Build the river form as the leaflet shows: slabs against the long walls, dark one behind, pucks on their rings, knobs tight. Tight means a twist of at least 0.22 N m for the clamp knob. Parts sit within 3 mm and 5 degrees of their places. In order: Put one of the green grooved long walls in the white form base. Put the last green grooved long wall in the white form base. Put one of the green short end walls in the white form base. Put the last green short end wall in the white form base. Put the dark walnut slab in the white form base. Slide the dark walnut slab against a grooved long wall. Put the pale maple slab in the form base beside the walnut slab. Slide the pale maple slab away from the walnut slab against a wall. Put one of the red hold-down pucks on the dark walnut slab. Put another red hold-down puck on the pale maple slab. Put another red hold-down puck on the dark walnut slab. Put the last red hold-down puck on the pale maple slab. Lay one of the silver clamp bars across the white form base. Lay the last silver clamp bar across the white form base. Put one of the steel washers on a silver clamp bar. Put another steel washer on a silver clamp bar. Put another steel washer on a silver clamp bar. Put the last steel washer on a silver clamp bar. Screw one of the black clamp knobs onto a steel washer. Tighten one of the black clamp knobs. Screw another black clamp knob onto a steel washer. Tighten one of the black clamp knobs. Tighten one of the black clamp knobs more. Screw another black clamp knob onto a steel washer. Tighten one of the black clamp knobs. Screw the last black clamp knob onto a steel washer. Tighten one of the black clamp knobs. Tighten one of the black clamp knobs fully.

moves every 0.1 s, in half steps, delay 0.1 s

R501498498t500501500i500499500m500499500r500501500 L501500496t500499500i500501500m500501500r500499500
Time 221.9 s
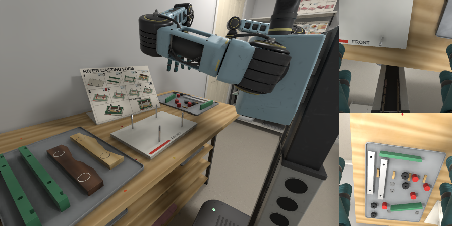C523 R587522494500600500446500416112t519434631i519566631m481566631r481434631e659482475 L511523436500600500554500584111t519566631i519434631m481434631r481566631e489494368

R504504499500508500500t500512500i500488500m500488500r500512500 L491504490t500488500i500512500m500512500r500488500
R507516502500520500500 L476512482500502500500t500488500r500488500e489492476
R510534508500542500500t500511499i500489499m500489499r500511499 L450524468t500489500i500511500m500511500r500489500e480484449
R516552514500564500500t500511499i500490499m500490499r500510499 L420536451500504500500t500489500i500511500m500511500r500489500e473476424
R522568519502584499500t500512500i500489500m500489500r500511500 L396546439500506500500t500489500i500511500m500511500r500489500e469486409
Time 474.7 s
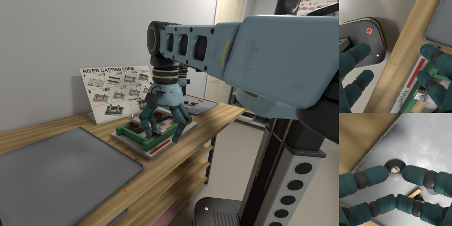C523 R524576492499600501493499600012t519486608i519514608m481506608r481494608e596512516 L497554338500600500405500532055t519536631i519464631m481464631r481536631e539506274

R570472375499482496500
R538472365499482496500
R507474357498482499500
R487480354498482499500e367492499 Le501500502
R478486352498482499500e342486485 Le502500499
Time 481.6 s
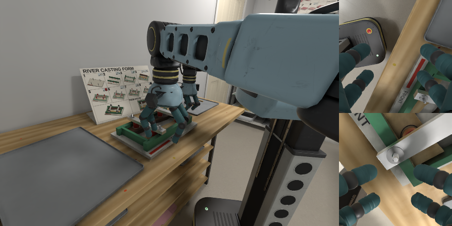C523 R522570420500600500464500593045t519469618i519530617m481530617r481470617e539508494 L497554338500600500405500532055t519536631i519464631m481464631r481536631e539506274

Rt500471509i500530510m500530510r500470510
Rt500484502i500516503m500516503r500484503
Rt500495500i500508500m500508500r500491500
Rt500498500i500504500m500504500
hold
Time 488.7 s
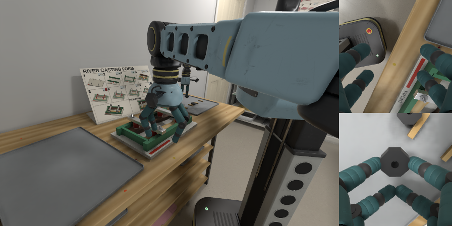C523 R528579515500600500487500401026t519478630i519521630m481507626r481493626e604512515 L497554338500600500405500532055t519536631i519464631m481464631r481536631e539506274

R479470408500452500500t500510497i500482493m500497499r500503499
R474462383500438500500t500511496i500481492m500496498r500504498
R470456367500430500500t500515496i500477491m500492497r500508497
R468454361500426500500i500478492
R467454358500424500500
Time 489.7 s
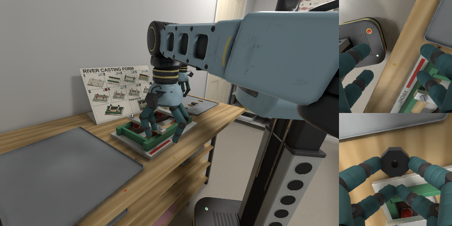C523 R516564466500600501571501429026t519478631i519521631m481507627r481493627e574509515 L497554338500600500405500532055t519536631i519464631m481464631r481536631e539506274

R466494352498420499500t500507498i500489496m500503501r500497501
R467498349498420499500t500506498i500490497m500503501r500497501
R467500349498420501500t500506499m500503501r500497501
R467502349498420501500e373492408
R467502349498422501500t500508498i500487496m500499500r500501500e385492399 Le498508499
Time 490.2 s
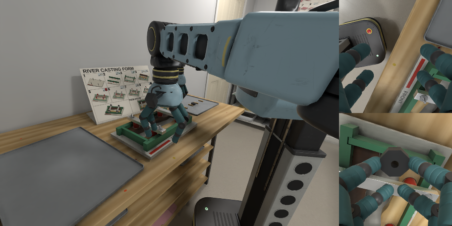C523 R509564436501600501597500477027t519478631i519521631m481511628r481489628e547507502 L497554338500600500405500532055t519536631i519464631m481464631r481536631e539506274

R465502350496422501500m500498499r500502499e396492392
R466502352496422501500
R466502352497420503500t500507498i500488496m500500501r500501500
R466502352499420502500i500489497m500501501r500499501
R466502352499422502500
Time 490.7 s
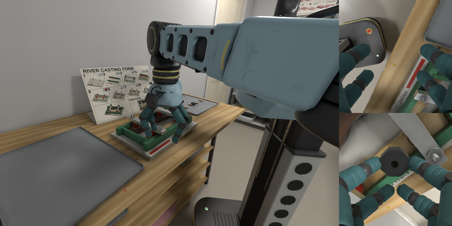C523 R501565407501600501595499530027t519478631i519521631m481510628r481491628e528506478 L497554338500600500405500532055t519536631i519464631m481464631r481536631e539507274

R466502354498422501500t500506498i500490497m500502500r500498500e454502361
R470502367496430501500t500505499i500491498r500498501 Le500494500
R477500394497444503500m500503501r500497501
R484500428497462503500t500506499i500489497m500499500r500500499
R492500463t500507498r500501499
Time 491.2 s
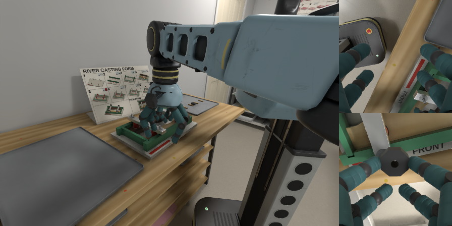C523 R496565383501600501573499568027t519478631i519521631m481512629r481488629e521506455 L497554338500600500405500532055t519536631i519464631m481464631r481536631e539506274

hold
hold
R501498502499498502500
Rt500506499i500490497m500501500r500500501
hold
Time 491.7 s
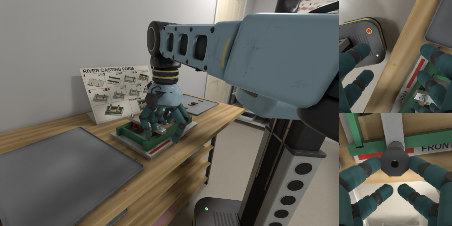C523 R495565381500600500570500571027t519478631i519521631m481510628r481489628e521507453 L497554338500600500405500532055t519536631i519464631m481464631r481536631e539506274

R502500501r500499501
R503506503t500505498i500491497m500502500r500498500
R503514503t500504499i500493498m500503501r500497501
R503518503m500503501
R501518504t500507499i500490497m500499500r500501500
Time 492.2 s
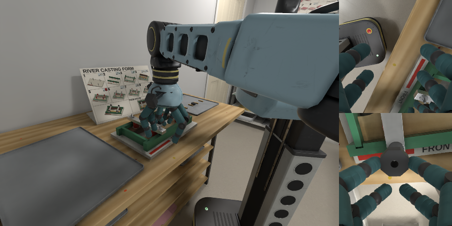C523 R495567381500600500570500571027t519477631i519521631m481513629r481487629e521507453 L497554338500600500405500532055t519536631i519464631m481464631r481536631e539506274

R501516504t500509498i500488496m500496499r500505498
R501514504i500487496m500494499
Rt500508498i500488496m500497499r500502499
R502506501t500506499i500490497m500502501r500498501
Rt500505499i500493498m500505502r500496502
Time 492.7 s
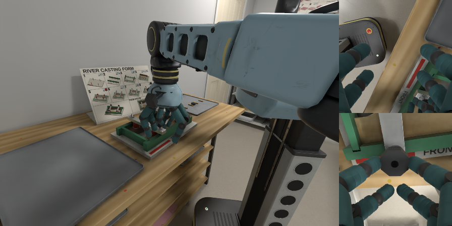C523 R495569381500600500570500571027t519478631i519521631m481509628r481491628e521509453 L497554338500600500405500532055t519536631i519464631m481464631r481536631e539506274

Rt500504499i500494499m500506502r500495502
Ri500495499r500495501
Rt500503499i500496499m500504501r500496501
Rr500497501
Ri500495498m500501500r500499500
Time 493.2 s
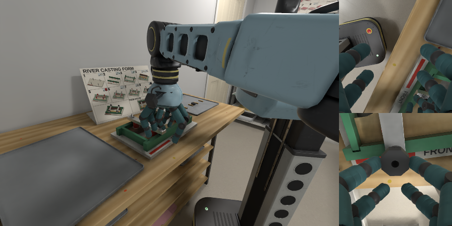C523 R495570381500600500570500571028t519478631i519522631m481516630r481484630e521509453 L497554338500600500405500532055t519536631i519464631m481464631r481536631e539506274

R504498505t500505499i500492498m500498499r500502499
Rt500506499i500490498m500496499r500504499
Rt500507498i500489497m500495498r500505498
Rr500504499
Rt500506498i500491497m500499500r500501500
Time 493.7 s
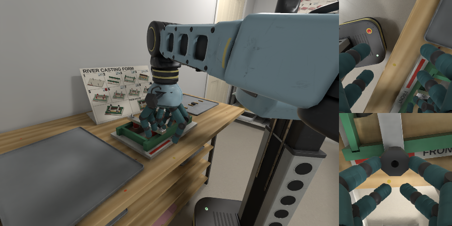C523 R495569381500600500570500571027t519478631i519521631m481512629r481488629e521509453 L497554338500600500405500532055t519536631i519464631m481464631r481536631e539506274

Rt500504499i500493498m500502501r500498501
Ri500494498m500504501r500496501
R504500501t500503499i500495498m500504501r500496501
R504504501i500495499
R504506501t500505499i500492498m500499500r500501500
R502508501t500508498i500488496m500494498r500506498
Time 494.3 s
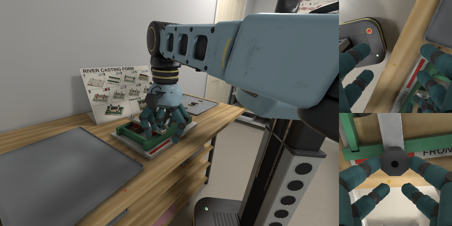C523 R495570381500600500570500571028t519477631i519521631m481515630r481485630e521509453 L497554338500600500405500532055t519536631i519464631m481464631r481536631e539506274

R502506501t500510497i500486495m500492497r500508497
Rt500509497i500487496m500494498r500506498
R500502500500524500500t500508498i500489497m500498500r500501500
R495502495500566500500t500507498i500490497m500502501r500498501
R488502493500606500500t500507499i500491498m500503501r500497501
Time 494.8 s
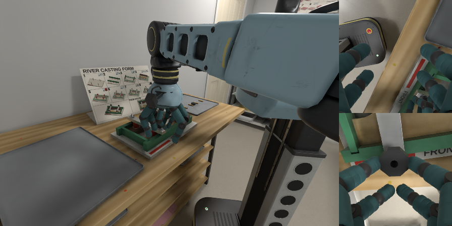C523 R495571381500600500577500564026t519478631i519520631m481509628r481491628e521510453 L497554338500600500405500532055t519536631i519464631m481464631r481536631e539506274

R483502492500630500500t500506499i500492498m500503501r500497501
R481502497500640500500e498504486
R479502499498642501500i500493498m500502501r500498501e501502489
R479502506498644501500t500506499e498500494
R480502510498644501500m500502500e501500498
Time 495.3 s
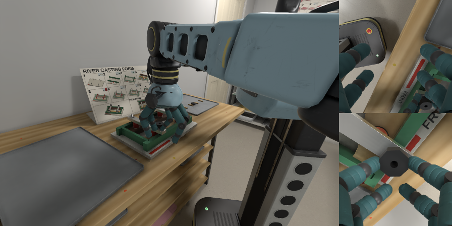C523 R491571380500600500598500478027t518477631i519520631m481512629r481488629e521510450 L497554338500600500405500532055t519536631i519464631m481464631r481536631e539506274

R483502515500644500500t500505499i500494498r500499500e501496502
R484502519500644500500r500498501
R487502522500646500500
R492502523500646500500t500507498i500492498m500498500r500501499
R497502526500646500500t500508498i500490497m500497499r500503498e501500518
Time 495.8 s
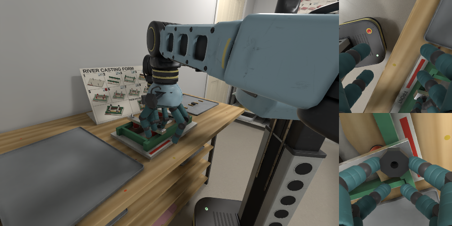C523 R487571383500600500536500407027t518478631i519521631m481513629r481486630e521510452 L497554338500600500405500532055t519536631i519464631m481464631r481536631e539506274

R501502527500644500500e501496520 Le497504503
R507502525500644500500t501507498i500489497m500498499r500502499e501496520
R511502524500644500500e502498522
R515500523500644500500e502496524 Le499498502
R518502520500644500500e505496526
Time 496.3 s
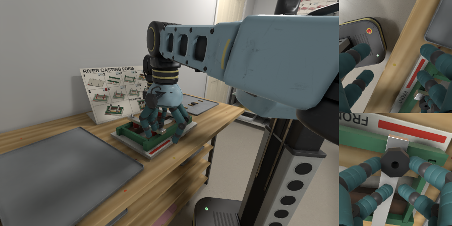C523 R488571387500600500443500418027t518478631i519521631m481511628r481489628e521509456 L497554338500600500405500532055t519536631i519464631m481464631r481536631e539506274

R521502517500644500500e504494522
R525502514500644500500
R527500509500644500500
R528502505500644500500
R527502499499644498500e501494504
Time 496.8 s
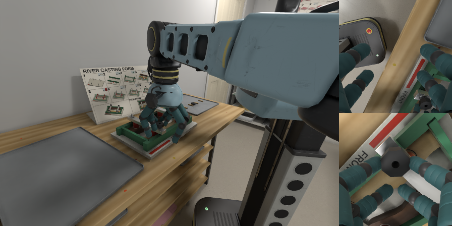C523 R492571389499600500400499501027t519479631i519522631m481510628r481489628e522508460 L497554338500600500405500532055t519536631i519464631m481464631r481536631e539506274

R526502495499644498500
R525500491499644498500
R522502488500644500500
R519502485500644500500
R516502481500642500500e497498480
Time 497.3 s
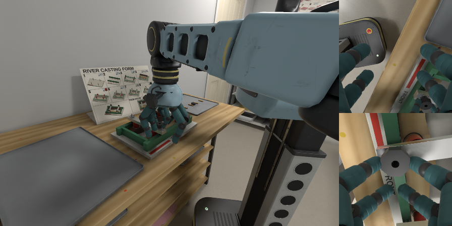C523 R496571387499600500445500584027t519478631i519521631m481510628r481489628e522507459 L497554338500600500405500532055t519536631i519464631m481464631r481536631e539506274

R510502485499620498500t500504499i500494498e497498480
R508502490499578498500t500501500i500501500e498496486
Rt500498500i500502500m500502500r500498500
Rt500496500i500504500m500505500r500495500
Rt500492500i500508500m500513502r500487502
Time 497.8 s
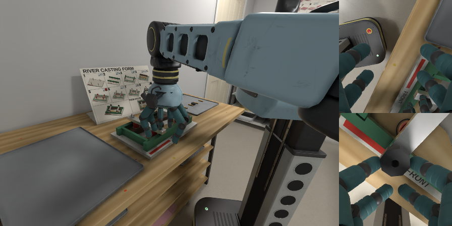C523 R497571385500600500495500600032t519476631i519524631m481512628r481488628e521506457 L497554338500600500405500532055t519536631i519464631m481464631r481536631e539506274

Rt500493500i500507500m500514502r500486502
Rt500497500i500503500m500512502r500488502
Rm500508501
Rm500505501r500496501
R502498501r500497501
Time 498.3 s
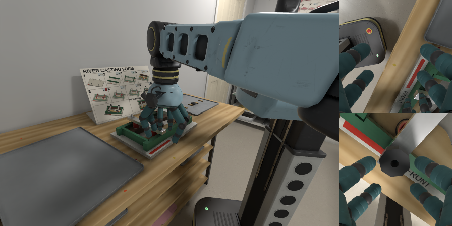C523 R497571385500600500496500600042t519471631i519529631m481528631r481472631e521506457 L497554338500600500405500532055t519536631i519464631m481464631r481536631e539506274

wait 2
R496498507500456500500
R491498513500412500500
R483498515500374500500
R483500513500360500500e501502504
R483500507498356501500
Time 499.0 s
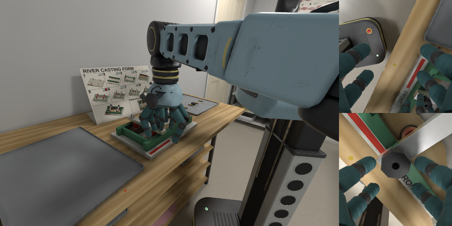C523 R495571386500600500461500592042t519471631i519529631m481529631r481471631e521507458 L497554338500600500405500532055t519536631i519464631m481464631r481536631e539506274

R484498502499354502500
R486498495499354502500
R490498492501352502500e498504486
R495498491500354500500e497504482
R499498490500354500500t500505500i500496500m500495500r500505500e498504484
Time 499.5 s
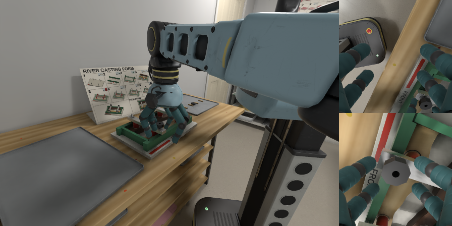C523 R492571386500600500400500508042t519471631i519529631m481529631r481471631e521508456 L497554338500600500405500532055t519536631i519464631m481464631r481536631e539506274

R502498493500354500500e500502492
R501498498500354500500t500505500i500496500m500495500r500505500
R502500501500352500500t500501500i500499500m500499500r500502500
R502498501500352500500t500506498i500490498m500491498r500510497
R502500501498354501500t500502500i500497500m500499500r500501500e500502500
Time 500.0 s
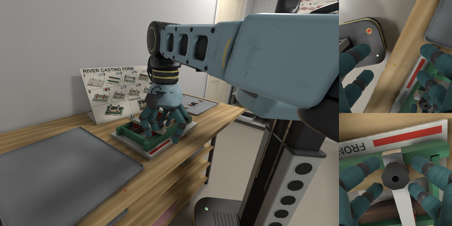C523 R491571385500600500440500420033t519476631i519525631m481524631r481476631e521509455 L497554338500600500405500532055t519536631i519464631m481464631r481536631e539506274

R502500501498354501500t500505499i500492498m500492498r500509498
R502500501498354501500t500498501i500502501m500502501r500497501
R502500501501354502500t500498501m500503501
R502498501501354502500e498502494
R502498501501354502500 Le498506501
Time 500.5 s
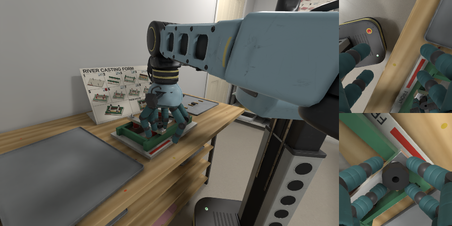C523 R491571385500600500535500406027t519478631i519521631m481521631r481479631e521510455 L497554338500600500405500532055t519536631i519464631m481464631r481536631e539506274

R502498501500354500500
R502500501500354500500e499502498
R501498502500352500500
R502498501500352500500
R503500503501352502500e499500498 Le500500500
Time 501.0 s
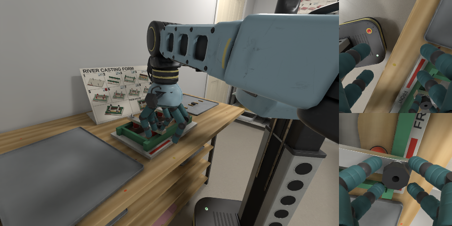C523 R491571384500600500595500469029t519477631i519522631m481523631r481478631e521510455 L497554338500600500405500532055t519536631i519464631m481464631r481536631e539506274

R503500503501354502500t500505500i500495500m500495500r500505500
R503500503501354502500
R502498501500362500500t500505500i500495500m500495500r500505500e499502498
R502498501500398500500t500505500i500495500m500495500r500505500
Rt500505500i500495500m500495500r500505500
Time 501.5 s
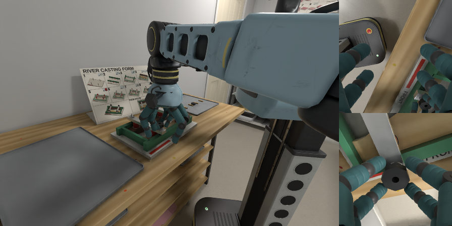C523 R491571385500600501572500570019t519483631i519517631m481518631r481483631e521510455 L497554338500600500405500532055t519536631i519464631m481464631r481536631e539506274

R502498501498476501500t500504498i500494498m500494498r500506498
R502498501498500501500t500511495i500484493m500483493r500516493
R502498501500542500500t500502499i500497499m500497499r500503499
R502498501500588500500t500505499i500492498m500492498r500508498e499498498
R502498501500624500500t500510497i500485494m500485494r500515494 Le498506501
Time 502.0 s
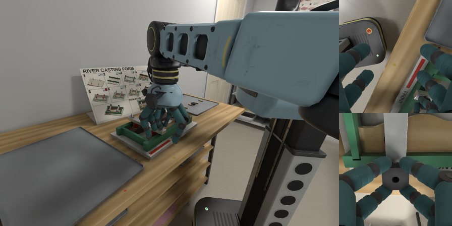C523 R491571384500600500567500574009t519488630i519512630m481513630r481488630e521511455 L497554338500600500405500532055t519536631i519464631m481464631r481536631e539505274

R502498501500640500500t500513495i500481491m500481491r500518491
R502498501500646500500t499510496i500485493m500484493r500515493e499498498
R502498501500648500500t499506497i500489495m500488495r500511495
R502498501500648500500t499504499i500492497m500492497r500507497e499494498
R502498501500648500500t500503499i500494497m500493497r500505498
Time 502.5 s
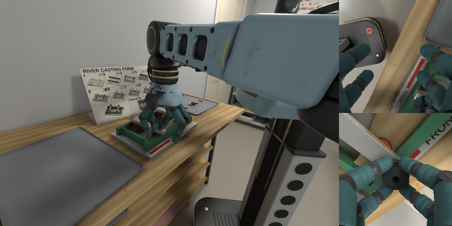C523 R491571384500600500600500499006t519489630i519511630m481512630r481489630e521510455 L497554338500600500405500532055t519536631i519464631m481464631r481536631e539506274

R502498501500646500500i500495498m500494498r500505498
R501500502500646500500t500503499i500496498m500495498r500504498e499498498 Le500500500
R502500501500648500500
R502500501500648500500m500496498r500504499
R502498501500648500500m500495498e500498500
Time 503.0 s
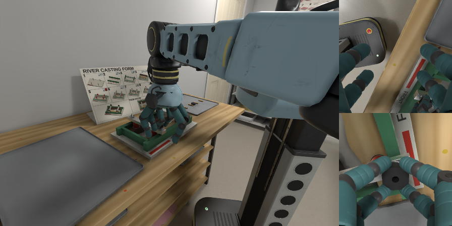C523 R491571384500600501544501410008t519488630i519512630m481512631r481488630e521510455 L497554338500600500405500532055t519536631i519464631m481464631r481536631e539506274

R502498501498648501500r500505498 Le498504501
R502500501498648501500i500495498m500494498r500506498e499496498
R502500501498648501500
R502498501500646500500r500505498
R502500501500646500500e499498496
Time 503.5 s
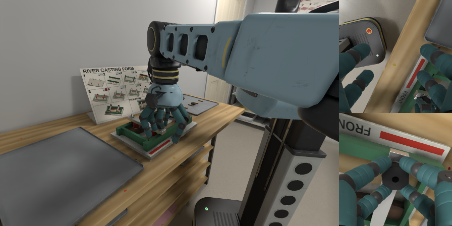C523 R491571384500600500447500415008t519488631i519512630m481512630r481488630e521509455 L497554338500600500405500532055t519536631i519464631m481464631r481536631e539506274

R502500501500646500500 Le498504501
R502500501498648501500e499494498
R502500501498648501500
R502498501500648500500
R502500501500648500500e499496496
